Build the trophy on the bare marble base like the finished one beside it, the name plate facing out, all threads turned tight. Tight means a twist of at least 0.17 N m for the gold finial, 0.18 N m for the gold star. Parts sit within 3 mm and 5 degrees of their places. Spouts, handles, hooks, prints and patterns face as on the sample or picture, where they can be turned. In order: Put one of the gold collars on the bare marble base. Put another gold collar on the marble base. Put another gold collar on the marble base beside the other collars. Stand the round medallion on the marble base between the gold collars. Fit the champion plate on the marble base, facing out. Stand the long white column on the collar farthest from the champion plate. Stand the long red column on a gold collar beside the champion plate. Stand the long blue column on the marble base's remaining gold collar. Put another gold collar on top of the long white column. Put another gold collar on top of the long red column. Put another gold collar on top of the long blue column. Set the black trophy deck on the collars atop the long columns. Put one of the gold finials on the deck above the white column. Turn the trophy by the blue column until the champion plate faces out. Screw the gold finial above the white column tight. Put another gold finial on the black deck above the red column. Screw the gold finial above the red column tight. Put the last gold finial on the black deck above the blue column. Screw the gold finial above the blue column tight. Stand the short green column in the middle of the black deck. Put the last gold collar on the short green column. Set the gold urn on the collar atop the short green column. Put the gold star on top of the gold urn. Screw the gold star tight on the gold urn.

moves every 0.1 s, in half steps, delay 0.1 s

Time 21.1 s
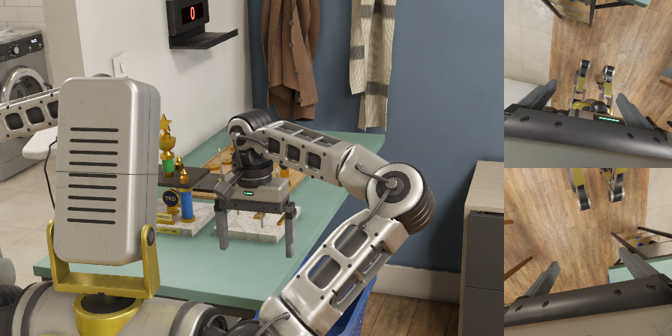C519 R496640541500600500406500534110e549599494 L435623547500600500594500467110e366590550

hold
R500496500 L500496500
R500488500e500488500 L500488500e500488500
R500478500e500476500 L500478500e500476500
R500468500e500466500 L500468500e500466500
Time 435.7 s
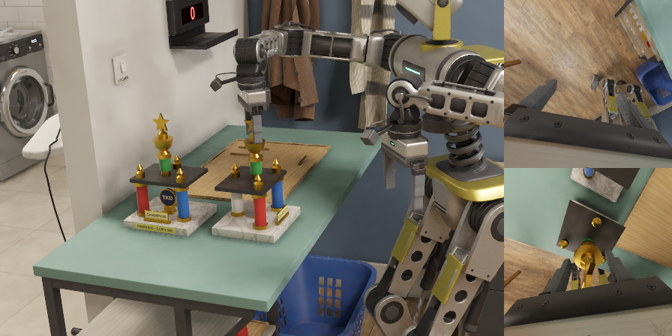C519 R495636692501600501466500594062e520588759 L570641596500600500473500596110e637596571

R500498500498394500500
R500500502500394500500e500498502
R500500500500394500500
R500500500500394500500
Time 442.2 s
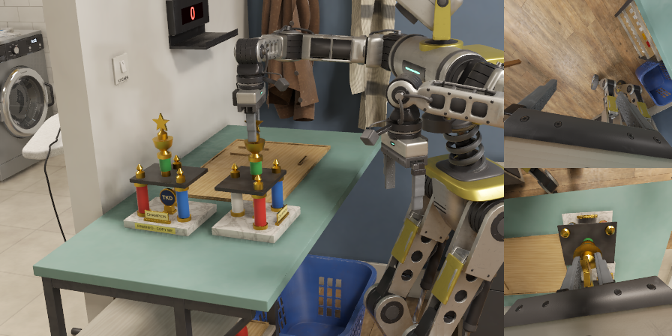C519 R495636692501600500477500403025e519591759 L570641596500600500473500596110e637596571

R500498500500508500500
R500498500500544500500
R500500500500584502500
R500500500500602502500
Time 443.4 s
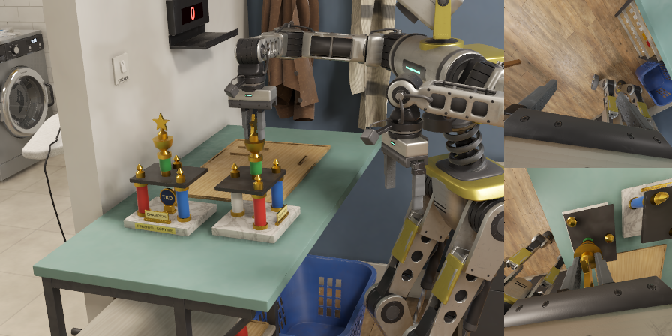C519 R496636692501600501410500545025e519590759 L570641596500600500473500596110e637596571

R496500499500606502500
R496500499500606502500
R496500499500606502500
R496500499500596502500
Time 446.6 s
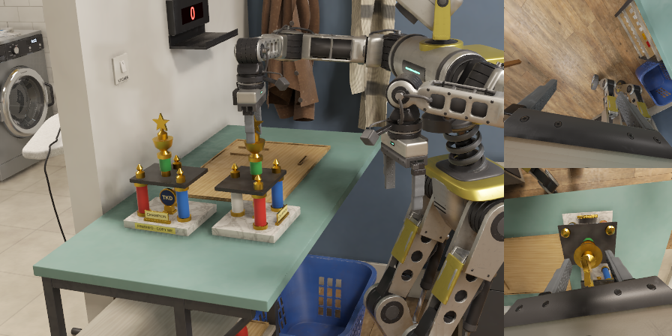C519 R495636692500600500478500403062e519591759 L570641596500600500473500596110e637596571

R500500500500500500460
R500500500500500500460
R500500500500500500470
hold
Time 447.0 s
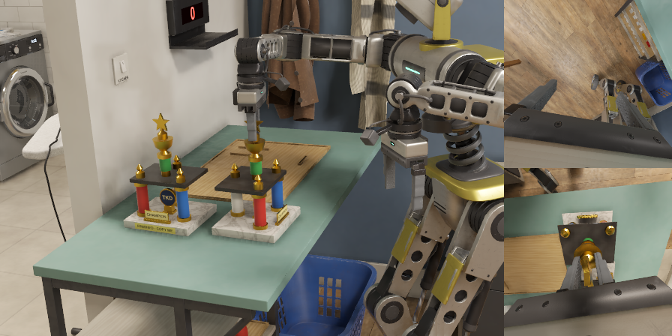C519 R495636692500600500478500402025e519591759 L570641596500600500473500596110e637596571

hold
R500500500500508500500
R500500500500546500500
R500500500500584500500
R500500500500602500500
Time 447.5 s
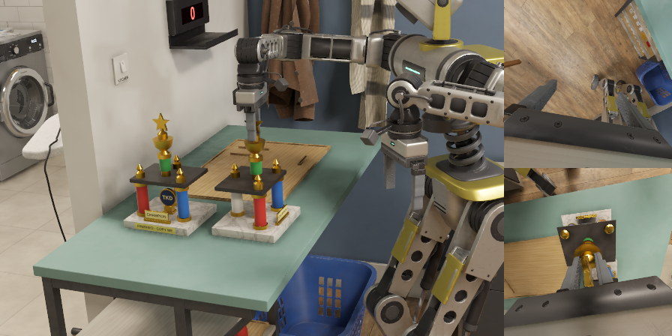C519 R495636692500600500464500407025e519591759 L570641596500600500473500596110e637596571

R500500500500606500500
R500500500500606500500
R500500500500606500500e502488502
R500500500500606500500
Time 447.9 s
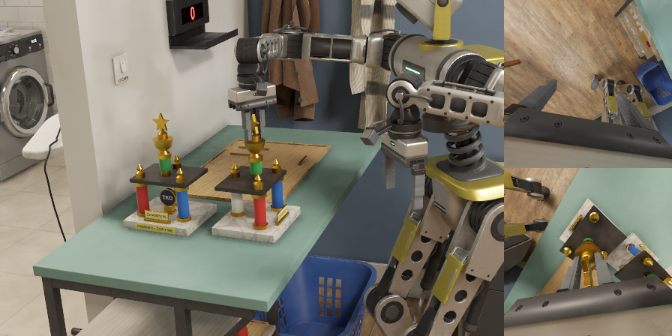C519 R495636692500600500409500458025e519591759 L570641596500600500473500596110e637596571

R498500500500606500500
R498500498502606500500
R498500498502608500500
R498500498500608500500
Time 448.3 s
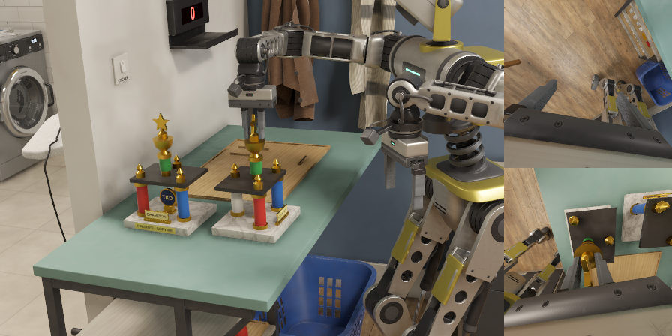C519 R495636692501600500406500535025e520589759 L570640596500600500473500596110e636597571

R498500498500606502500
R496500501500606502500
R496500501500604502500
R496500501500596502500
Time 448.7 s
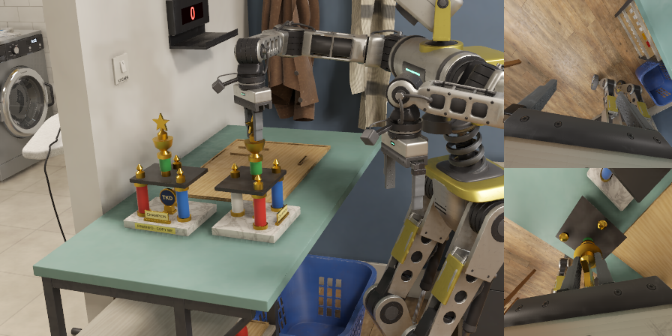C519 R496636692501600500460500592025e520588759 L570641596500600500473500596110e636597571

R496500501502582502500
R496500501502560502500
R496500501502538502537
R496500501500518502500
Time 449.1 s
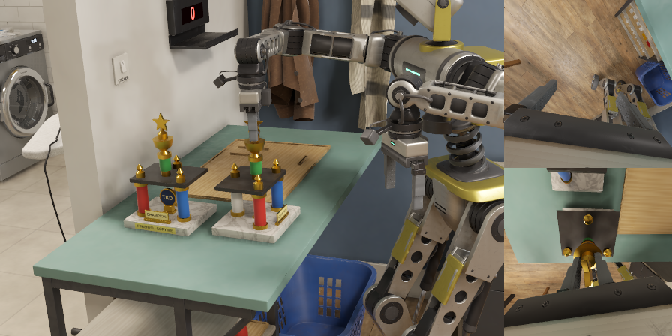C519 R496636692501600500519500598025e520587759 L570641596500600500473500596110e636597571

hold
hold
hold
hold
R500500500500456500500
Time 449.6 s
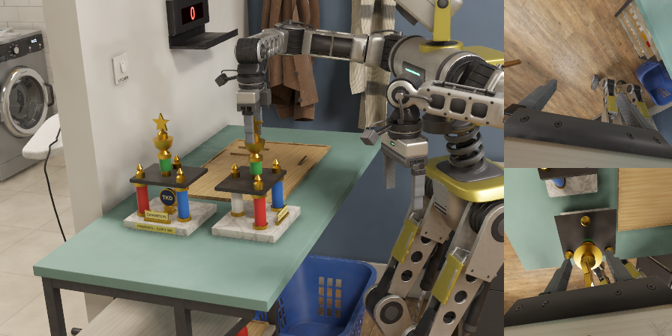C519 R495636692500600500526500596062e520587759 L570641596500600500473500596110e636597571

R498500502500412498500
R498500502500394498500
R500502500500394500500
R500500500500394500500
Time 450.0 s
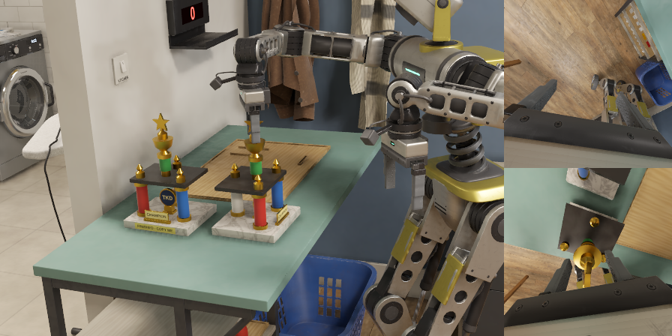C519 R495636692501600500475500597062e520588759 L570641596500600500473500596110e636597571

R502500500500394500500
R500500500500394500500e500496502
R500500500500392500500
R500500500498392500500
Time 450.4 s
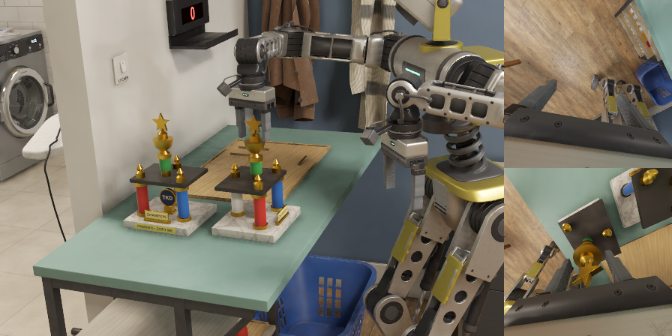C519 R495636692501600501414500550062e520589759 L570641596500600500473500596110e636596571

R500502500500394500500
R500500500500394500500
R500500498500394498500
R500500500500394498500
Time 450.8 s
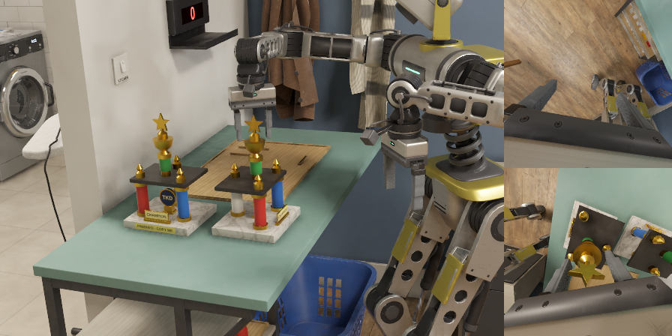C519 R495636692500600501404500473062e519590759 L570641596500600500473500596110e637596571

R500500500500394500500
R502500500500392500500
R500500500500400500500
R500500500500438500500
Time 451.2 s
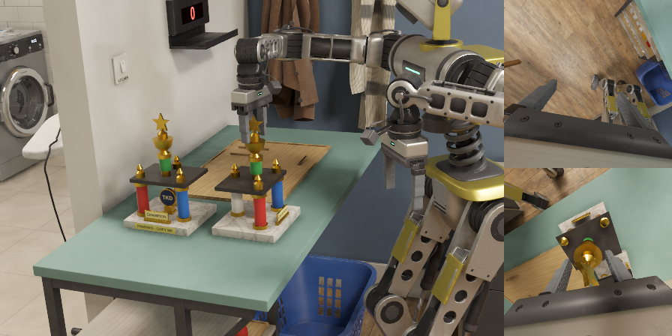C519 R495636692500600501452501412062e519591759 L570641596500600500473500596110e637596571

R500500500500478500500
hold
R500500500500500498460
R500500500500500498460
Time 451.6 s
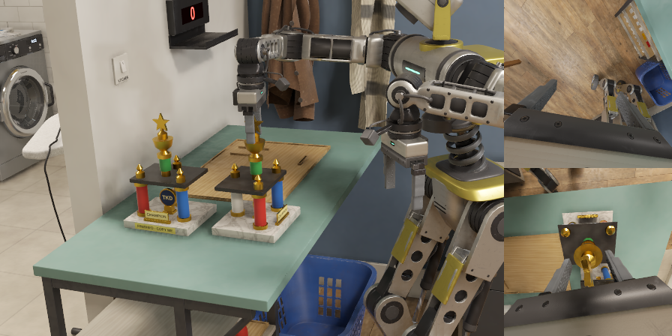C519 R495636692500600501478501402062e519591759 L570641596500600500473500596110e637596571

R500500500500500500460
R500500500500500502473
R500500500500508500500
R500500500500546500500
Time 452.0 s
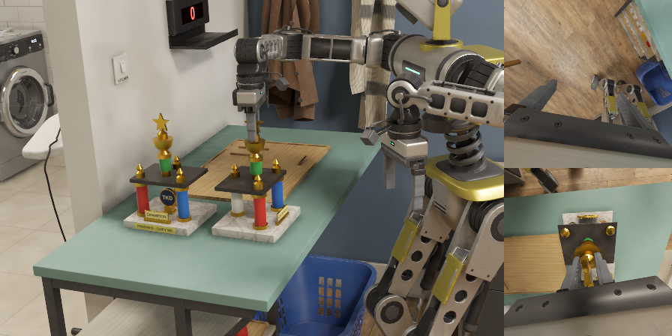C519 R495636692500600500479500402025e519591759 L570641596500600500473500596110e637596571

R500500500500584500500
R500500500500602500500
R500500500500606500500
R500500500502606500500e502488502
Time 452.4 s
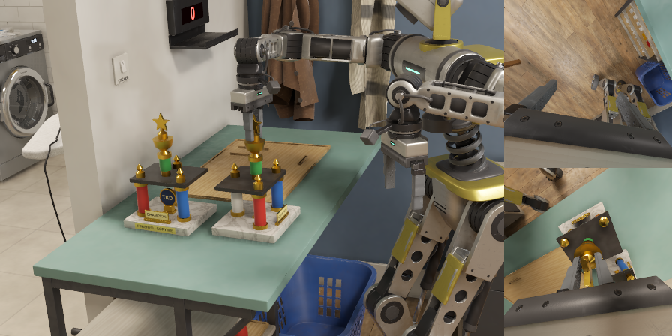C519 R495636692501600500433500426025e519591759 L570641596500600500473500596110e637596571

R500500500502606500500
R500500498502608500500
R498500498500608500500
R498500498500606502500
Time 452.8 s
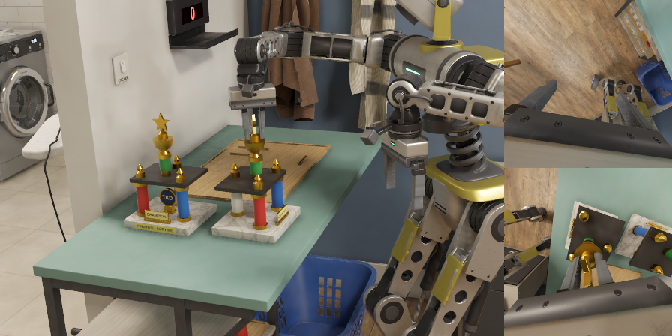C519 R495636692501600500400501496025e520589759 L570641596500600500473500596110e636596571

R498500498500606502500
R498500498500608502500
R496500499500608502500
R496500499500606502500
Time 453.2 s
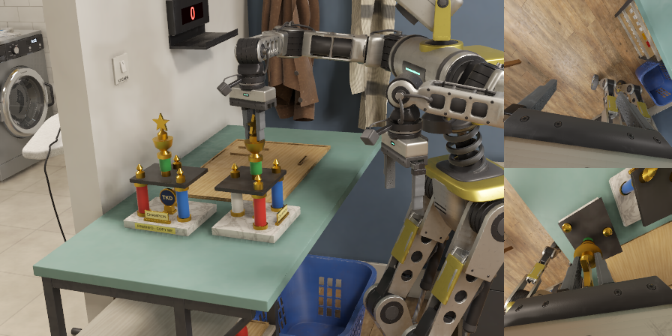C519 R496636692501600500427501569025e520589759 L570641596500600500473500596110e636596571

R496500499502606502500
R496500501502596502500
R496500501500582502500
R494500501500560502500
